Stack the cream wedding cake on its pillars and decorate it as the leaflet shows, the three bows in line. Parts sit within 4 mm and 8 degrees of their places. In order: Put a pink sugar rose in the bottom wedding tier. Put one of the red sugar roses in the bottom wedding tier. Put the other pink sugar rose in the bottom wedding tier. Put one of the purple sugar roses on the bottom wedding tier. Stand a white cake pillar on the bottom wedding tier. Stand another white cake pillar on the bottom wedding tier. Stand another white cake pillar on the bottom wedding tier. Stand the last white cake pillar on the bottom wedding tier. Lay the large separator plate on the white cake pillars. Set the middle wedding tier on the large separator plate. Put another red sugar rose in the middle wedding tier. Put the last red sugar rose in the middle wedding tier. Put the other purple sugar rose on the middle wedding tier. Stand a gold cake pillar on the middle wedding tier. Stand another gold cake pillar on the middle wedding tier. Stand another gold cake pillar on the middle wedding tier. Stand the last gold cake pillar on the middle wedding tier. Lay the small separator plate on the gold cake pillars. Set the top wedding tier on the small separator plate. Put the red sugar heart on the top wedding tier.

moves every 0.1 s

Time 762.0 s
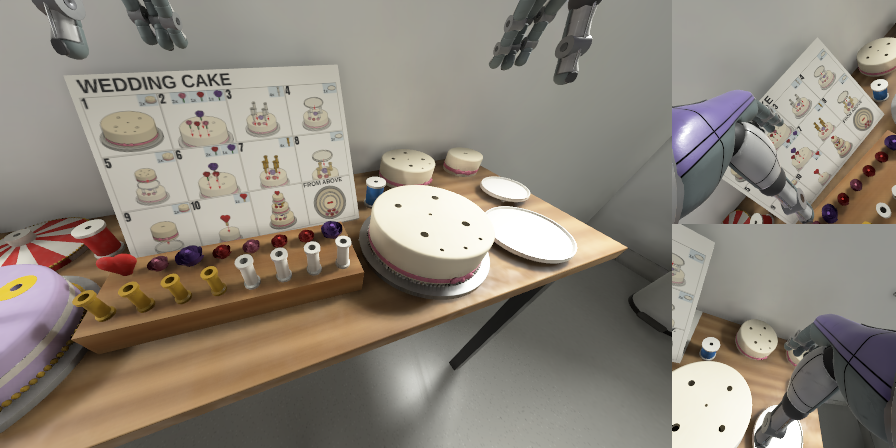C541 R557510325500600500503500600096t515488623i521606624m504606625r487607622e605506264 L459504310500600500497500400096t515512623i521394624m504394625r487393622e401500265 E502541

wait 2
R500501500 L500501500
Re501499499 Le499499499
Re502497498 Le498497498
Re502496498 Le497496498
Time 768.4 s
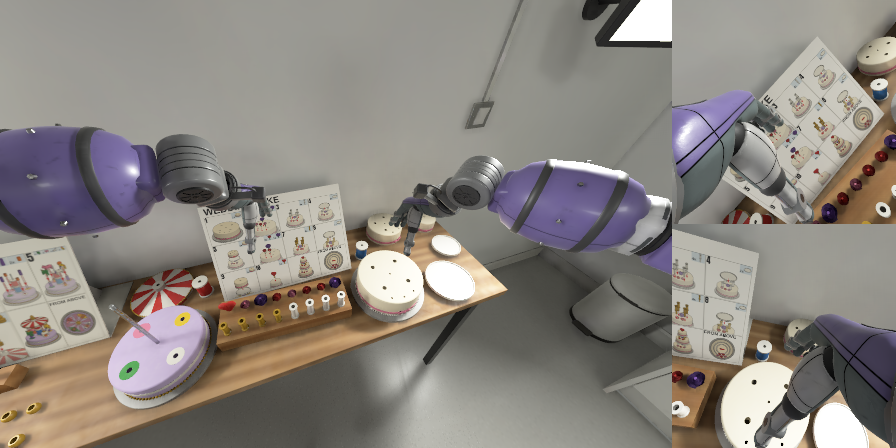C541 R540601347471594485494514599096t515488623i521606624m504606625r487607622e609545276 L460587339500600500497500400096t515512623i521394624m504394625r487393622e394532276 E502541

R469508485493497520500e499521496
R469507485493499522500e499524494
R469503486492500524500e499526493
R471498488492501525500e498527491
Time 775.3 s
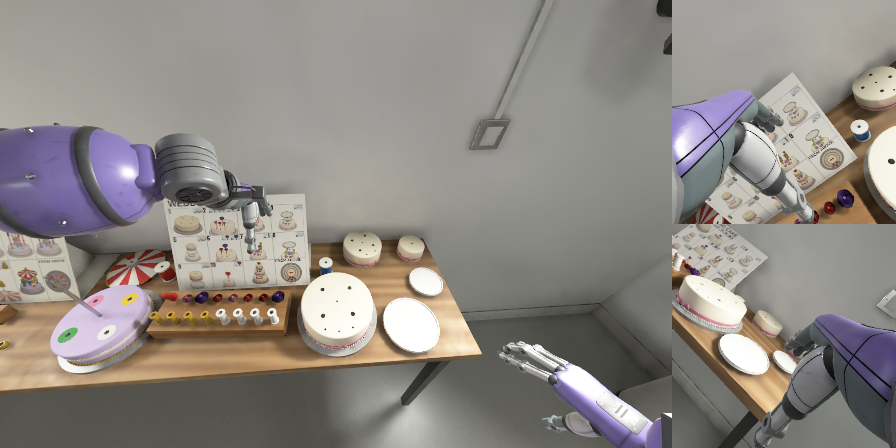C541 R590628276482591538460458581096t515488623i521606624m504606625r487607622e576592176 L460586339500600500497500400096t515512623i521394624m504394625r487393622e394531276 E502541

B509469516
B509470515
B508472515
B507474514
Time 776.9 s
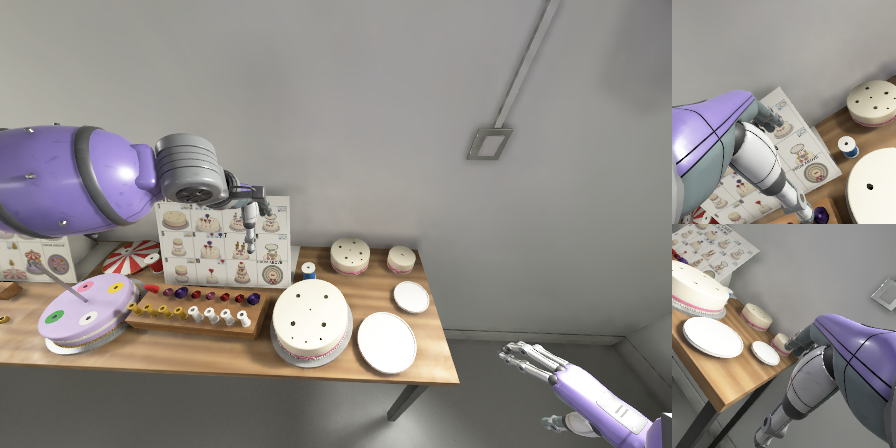C541 R590628276482591538460458581096t515488623i521606624m504606625r487607622e576592175 L460587339500600500497500400096t515512623i521394624m504394625r487393622e394531275 E502541

L504501499500502500500
L506502499499503500500e501506502
L508502499499504499500e502509503
L510502498498506499500e502510503
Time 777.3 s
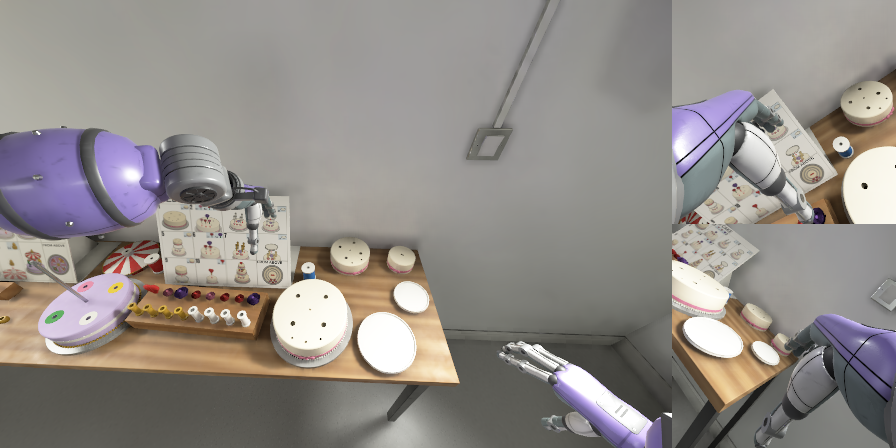C541 R590628276482591538460458581096t515488623i521606624m504606625r487607622e576592175 L462587339501600499492499400096t515512623i521394624m504394625r487393622e394533276 E502541

L512503497498507499500e503513503
L513503497498508499500e503515503
L515504496498509498500e503517503
L516505496498509497500e503520503
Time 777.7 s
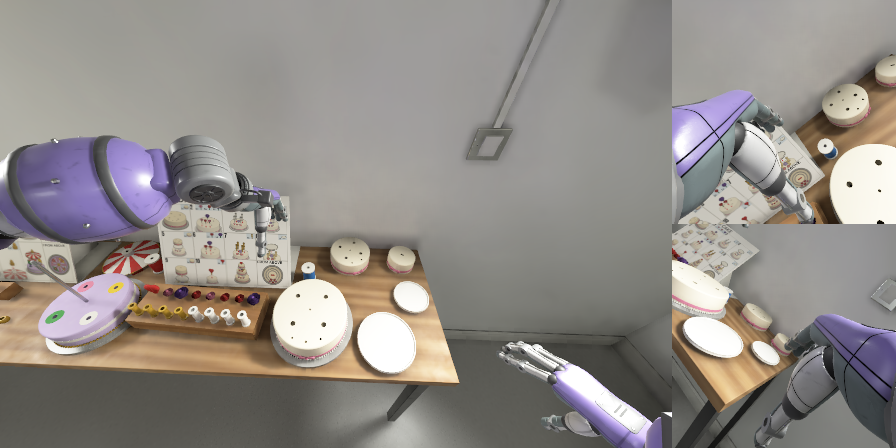C541 R590628276482591538460458581096t515488623i521606624m504606625r487607622e576592176 L468589337502600495480496402096t515512623i521394624m504394625r487393622e396540278 E502541

L515503496499510497500e504522502
L515503495499511496500e504525500
L514504495498511495500e504527498
L512505495498510495500e505528496
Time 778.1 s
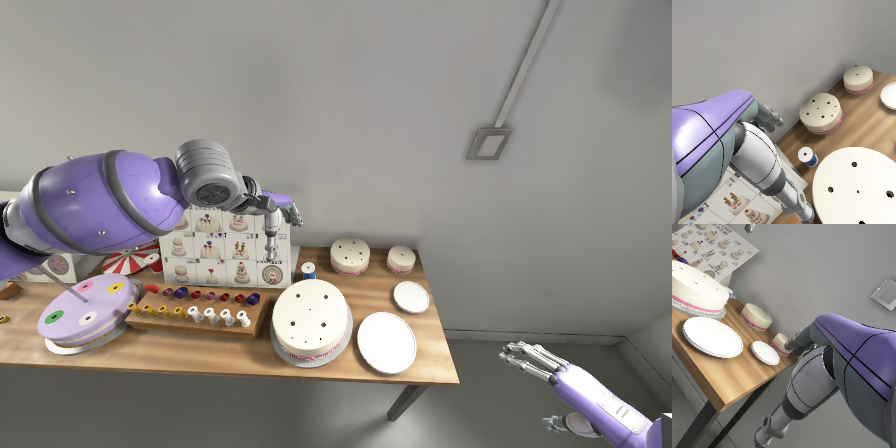C541 R590628276482591538460458581096t515488623i521606624m504606625r487607622e576592175 L475590335507599492464495407096t515512623i521394624m504394625r487393622e398551278 E502541

L509505496499510494500e505530494
L505505496500510494500e504532491
L501507496500509494500e504534488
L497507497500508493500e504533484
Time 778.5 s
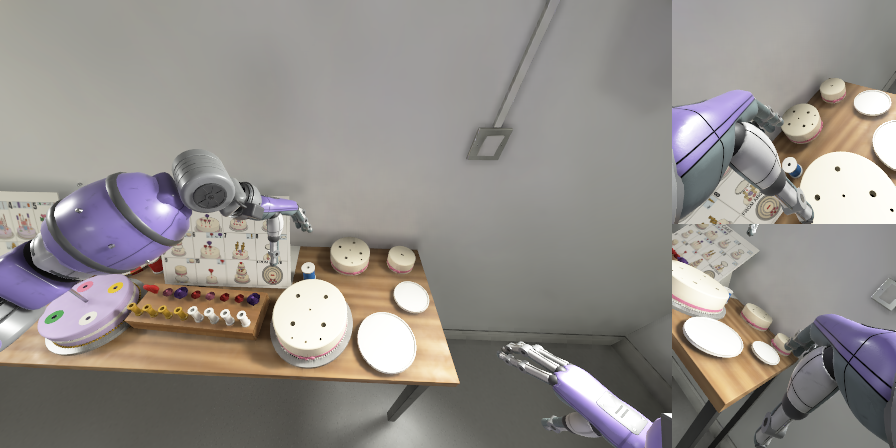C541 R590628276482591538460458581096t515488623i521606624m504606625r487607622e576592175 L478592333515598490450499413096t515512623i521394624m504394625r487393622e400565274 E502541

L493509497501507492500e504533481
L487511497501505493500e504533476
L480514497501503493500e504532473
L474516496502502494500e503530469
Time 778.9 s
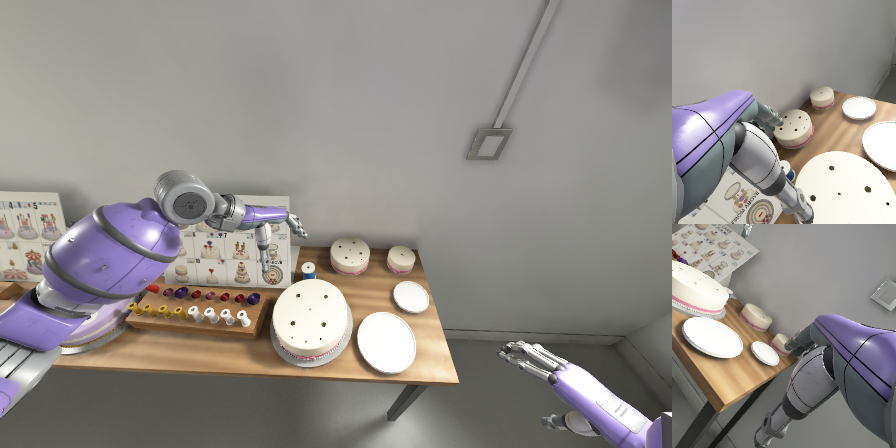C541 R590628276482591538460458581096t515488623i521606624m504606625r487607622e576593176 L473597332525596490443506418096t515512623i521394624m504394625r487393622e401579264 E502541

L469520494502501495500e503529467
L463521492502500496500e503525464
L459524489502498497500e503522461
L454525485502497499500e502518458
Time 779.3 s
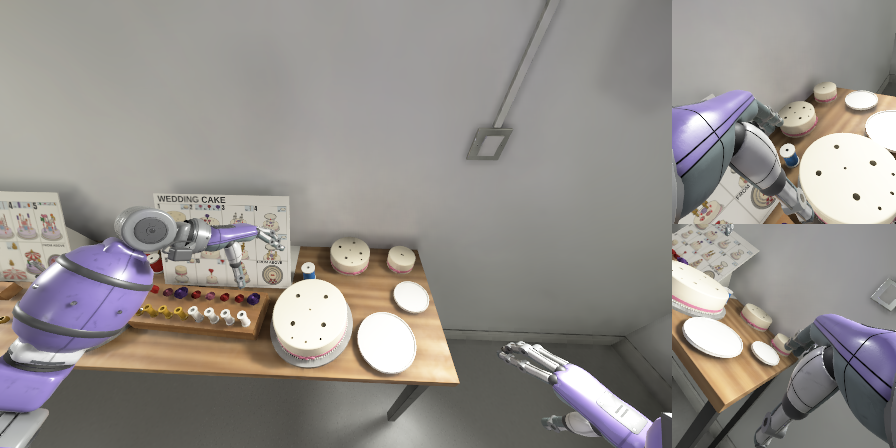C541 R590628276482591538460458581096t515488623i521606624m504606625r487607622e576592176 L457606328532595494444513418096t515512623i521394624m504394625r487393622e403590248 E502541

L451526481502496500500e502514458
L447527477502495502500e501510456
L448525473502495504500e501506458
L447524469501495505500e501503458
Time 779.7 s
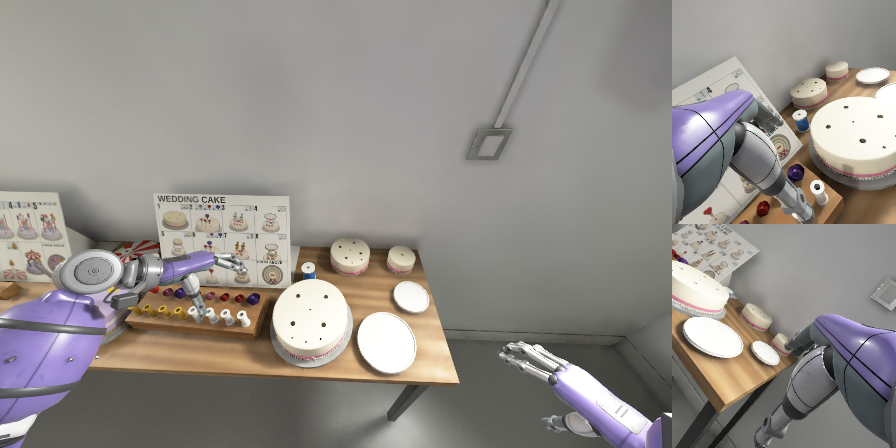C541 R590628276482591538460458581096t515488623i521606624m504606625r487607622e576592175 L434618318530595499450515415096t515512623i521394624m504394625r487393622e404595228 E502541

L447521466500495506500e501499461
L447518463500496507500e501496462
L452514463500496507500
L454512462499496508500
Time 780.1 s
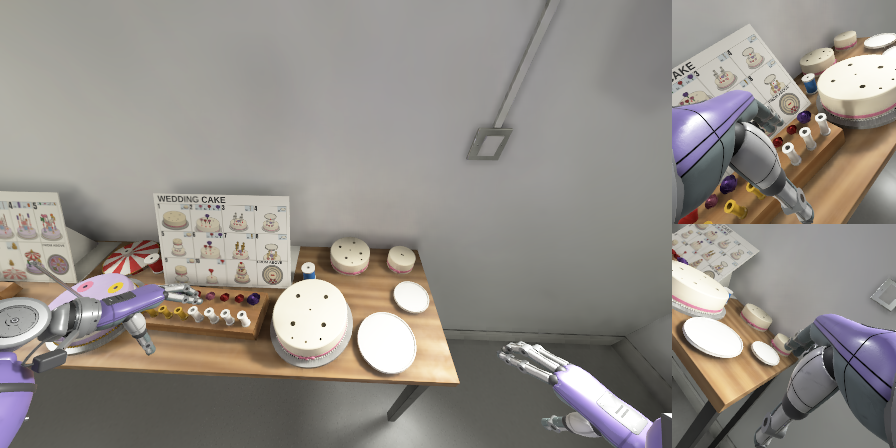C541 R590628276482591538460458581096t515488623i521606624m504606625r487607622e576592175 L411626302521598502455512411096t515512623i521394624m504394625r487393622e405594211 E502541

L456509462499496508500
L460505464499497508500
L465502467498498508500
L470501470498498507500
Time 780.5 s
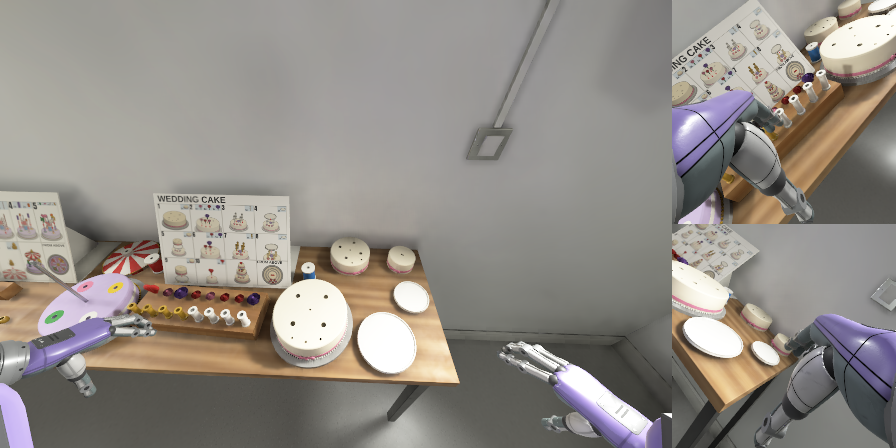C541 R590628276482591538460458581096t515488623i521606624m504606625r487607622e576592175 L393628286509600502458506409096t515512623i521394624m504394625r487393622e405590198 E502541

L476500474499499506500
L480499478499499506500
L485498484499499504500e499491488
L489498489499499503500
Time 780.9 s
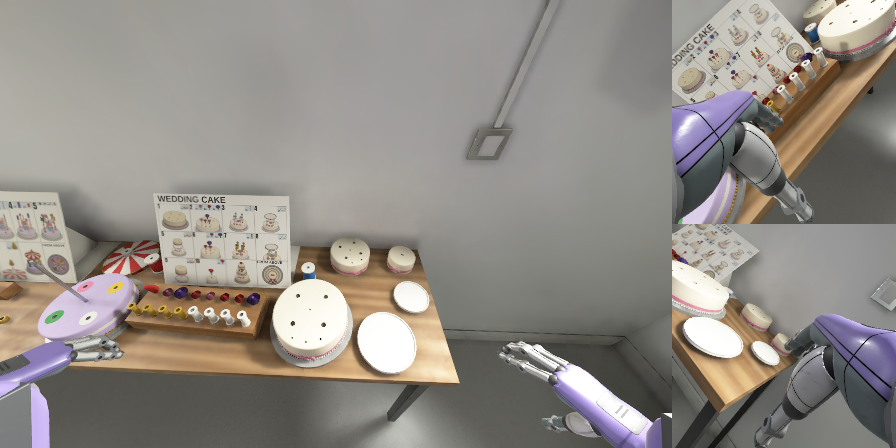C541 R590628276482591538460458581096t515488623i521606624m504606625r487607622e576592176 L383628276502600501460502408096t515512623i521394624m504394625r487393622e406586191 E502541

L494499494
hold
L500500500
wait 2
E503501
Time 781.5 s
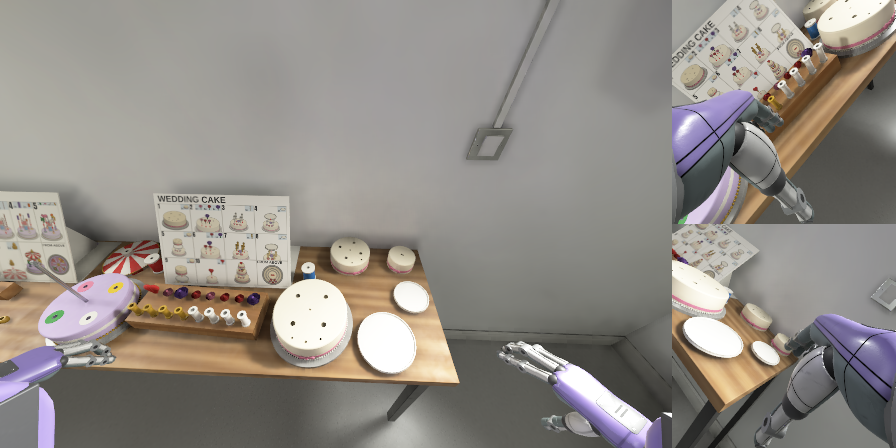C541 R590628276482591538460458581096t515488623i521606624m504606625r487607622e576592176 L382628274500600500460500408096t515512623i521394624m504394625r487393622e406585190 E502541

E520508
E546518
E566526
E566526
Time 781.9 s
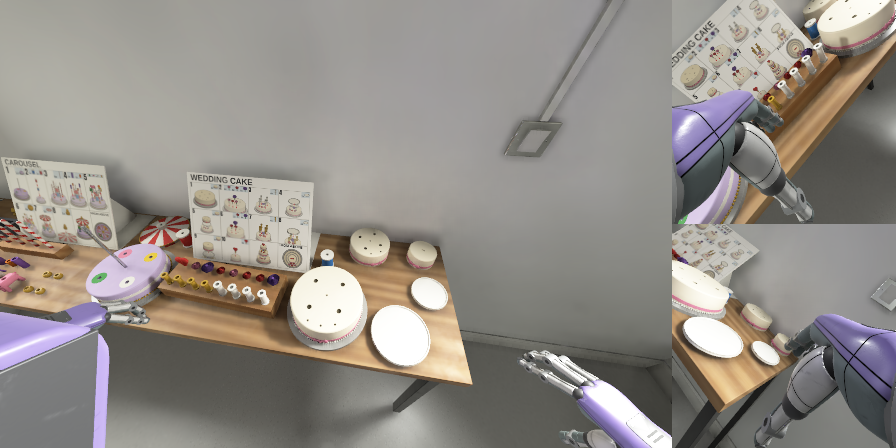C545 R597626262488591540473458587096t515488623i521606624m504606625r487607622e568591165 L390626293500600500447500415096t515512623i521394624m504394625r487393622e401584206 E511544

E546518
hold
hold
hold
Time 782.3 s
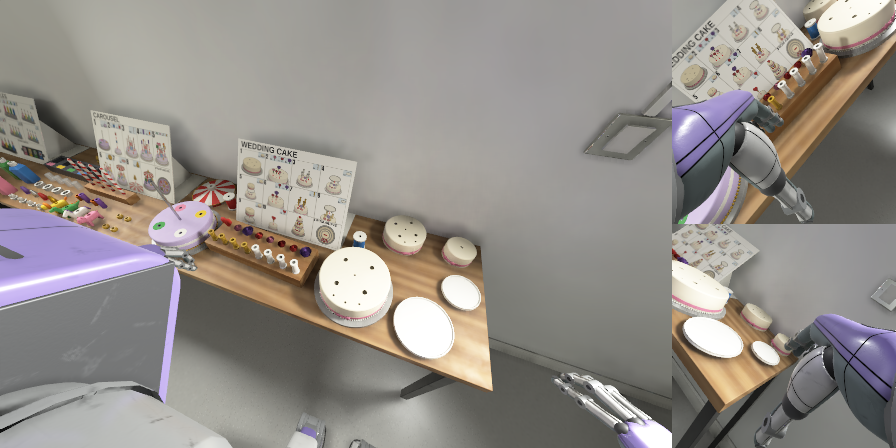C548 R601625248494591542487458590096t515488623i521606624m504606625r487607622e557590156 L402625310500600500434500425096t515512623i521394624m504394625r487393622e399583223 E520548

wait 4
Lr500502500
Li501500500m501500500r500520501
Li502500500r501551487
Li502500500m502500500r502561457
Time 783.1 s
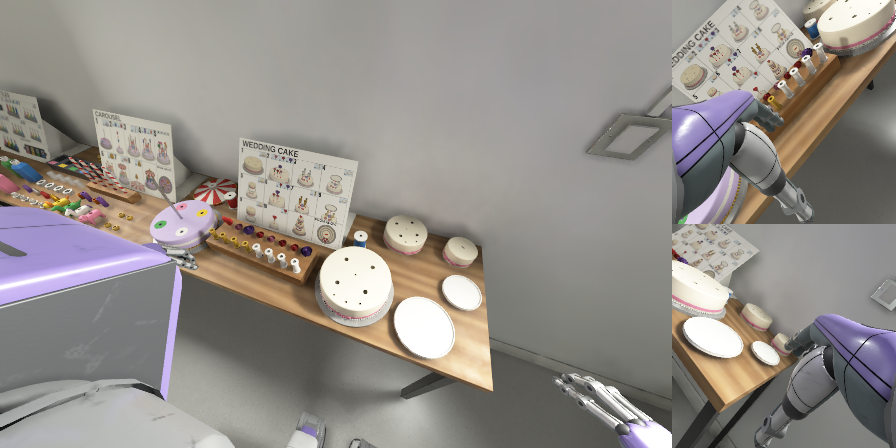C548 R601625247494591542487458590096t515488623i521606624m504606625r487607622e557590156 L403625311500600500434500425096t515512623i522395624m505394625r488420621e399583223 E520548

Lr502540448
Lr502514464
hold
Lr500500494
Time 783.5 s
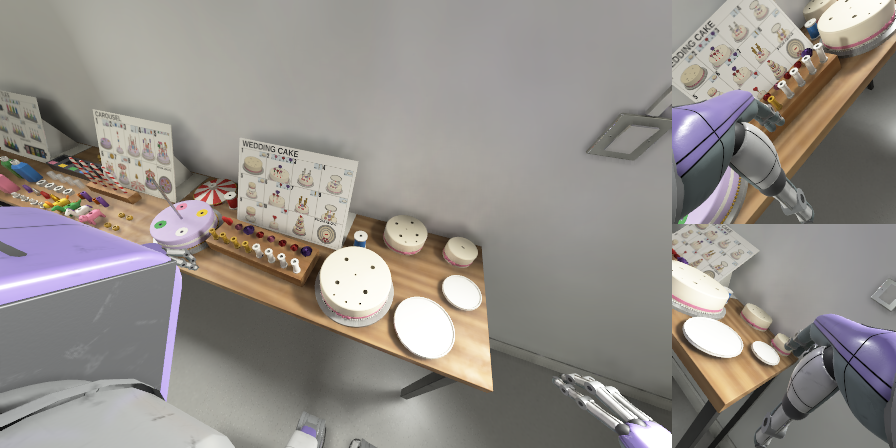C548 R601625247494591542487458590096t515488623i521606624m504606625r487607622e557590156 L403625311500600500434500425096t515512623i523394624m506394625r490461570e399583223 E520548

hold
Rr500499500
Ri501500500m501500500r500480501
Ri502500500r501448487
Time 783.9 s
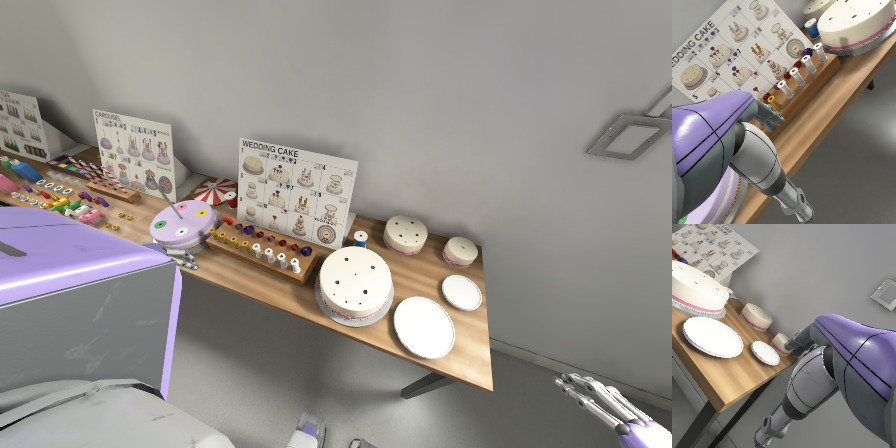C548 R601625247494591542487458590096t515488623i521606624m504606625r488601622e557590156 L403625311500600500434500425096t515512623i523394624m506394625r490460566e399583223 E520548

Ri502500500m502500500r502438457
Rr502460448
Rr502488462
Rr501499487
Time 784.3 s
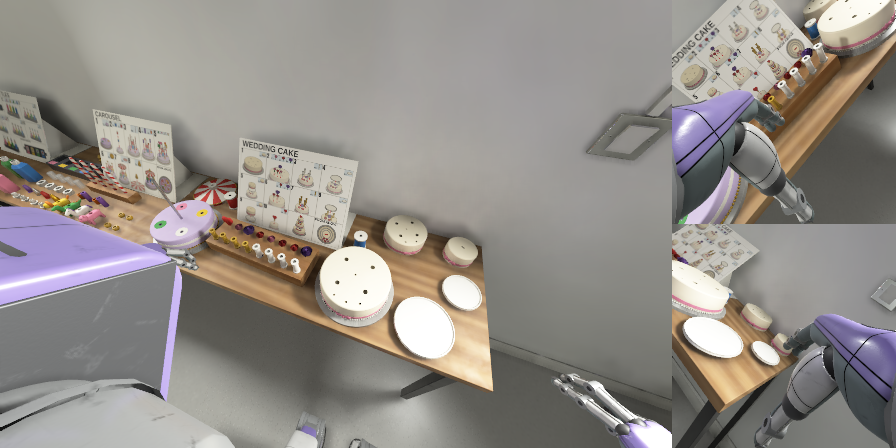C548 R601625247494591542487458590096t515488623i523606624m506606625r490540571e557590156 L403625311500600500434500425096t515512623i523394624m506394625r490460566e399583223 E520548

Rr500500495
hold
Re509490492
Re517480484
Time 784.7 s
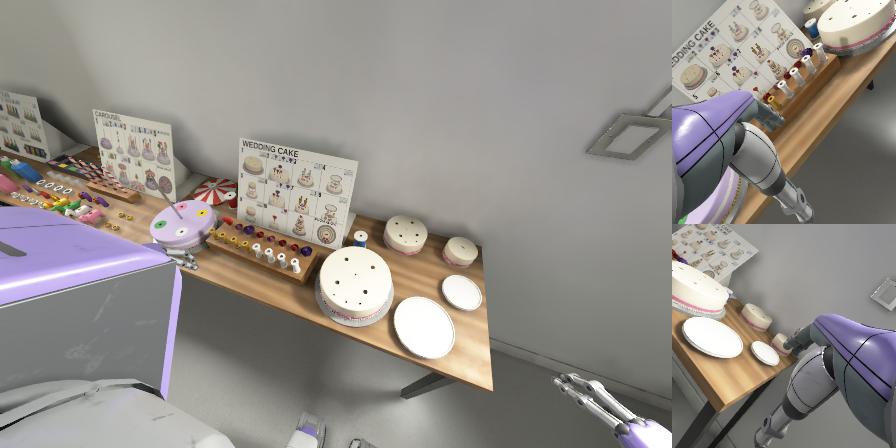C548 R601625247494591542487458590096t515488623i523606624m506606625r490540566e558588155 L403625311500600500434500425096t515512623i523394624m506394625r490460566e400583223 E520548

Re521476483
R500501501t500503501i500494501m500497500e521477486
R496503505499503500500t500508501i500489501m500492500e511486492
R491506510497506501500t500512501i501486501m500488500e503496498
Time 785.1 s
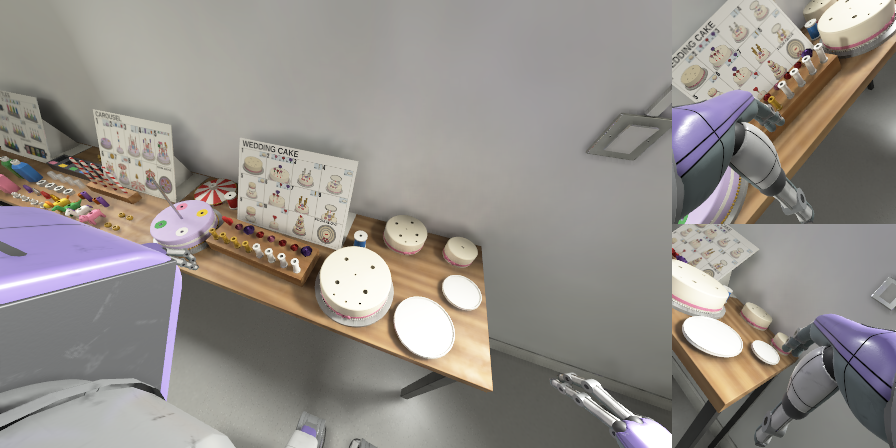C548 R601626248495591541489458590095t515491624i523599625m506603625r490540566e566579149 L403625311500600500434500425096t515512623i523394624m506394625r490460566e399583224 E520548

R486510517494509502500t500511500i501488500m500488500e504501502
R481511523493512502500t500511500i500489500m500488500e499509507
R478512527492514501500t500512500i500489500m500488500e484525517
R479513528492514501500t500514500i500489500m500488500e468539529
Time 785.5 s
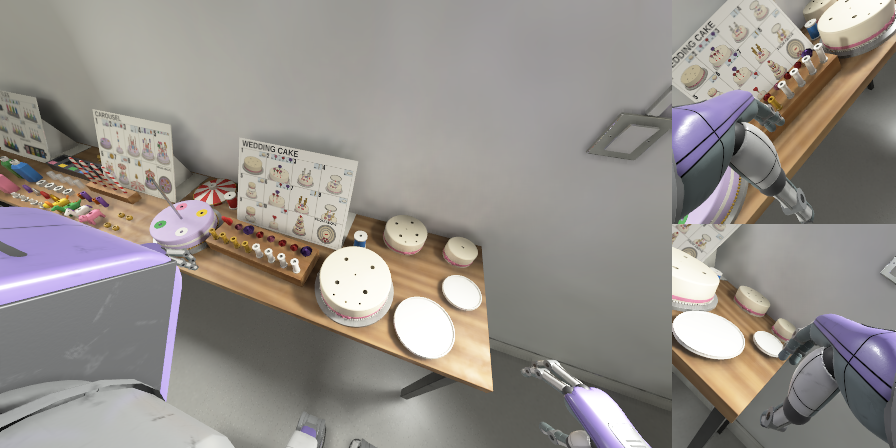C548 R593631257499595532506468595064t515506624i524583626m506587625r490540566e564584153 L403625311500600500434500425096t515512623i523394624m506394625r490460566e399583224 E520548

R480514528492514502500t500512500i500490500m500488500
R479514527492515502500t500509500i500495500m500495500e462535539
R479514527491515502500t500502500i500497500m500495500e470528538
R480515527491514502500t500502500m500497500e477522537
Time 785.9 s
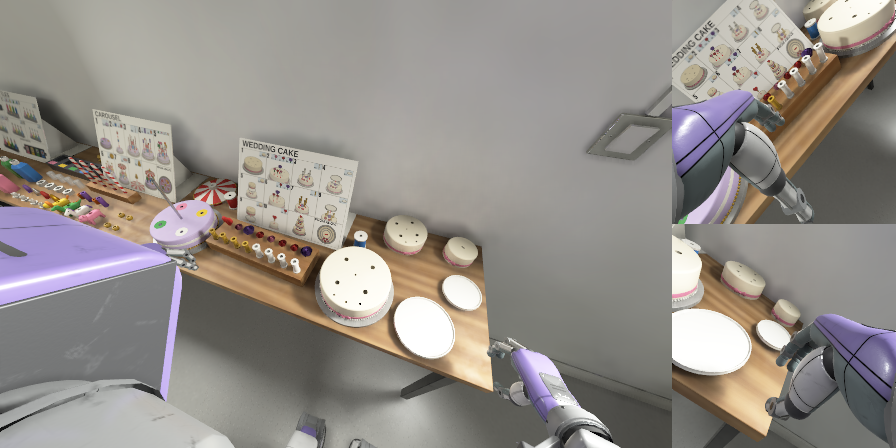C548 R584637269501598520528481594042t515518624i524574626m506576625r490540566e548600169 L403625311500600500434500425096t515512623i523394624m506394625r490460566e399582223 E520548

R480515528491515501500i500497500r500500499e481519538
R480514528491515501500t500508499i499495499m500496499r500500498e484516538
R480514526492514502500t500501500i500500499m500499500r501500500e488513536
R482512525493512502500i500502500r500500501e493510534
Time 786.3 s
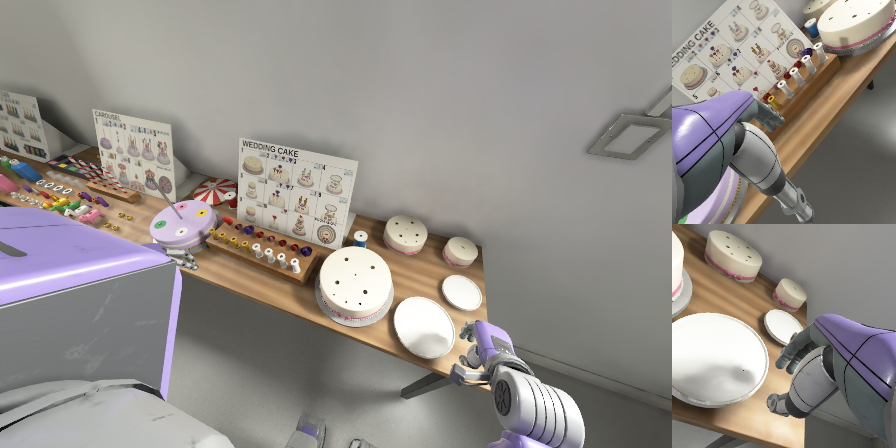C548 R575644281501600507549494587033t515523624i523570625m506572625r490540565e541607185 L403625311500600500434500425096t515512623i523394624m506394625r490460566e399582223 E520548

R486510519494509501500e496507526
R491506511496506500500t500499500m500501500e498504517
R496503505498503500500e499502508
Re500500502
